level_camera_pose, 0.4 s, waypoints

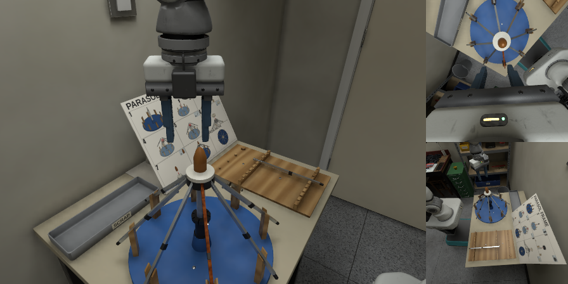R -40 207 384, 0 100 0, 100 0 5, 46. Base. Camera 537, 0 50 86, 100 -1 0
R490552346500600500600500505046 B500500500

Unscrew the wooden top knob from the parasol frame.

R491554355500600501600500491046
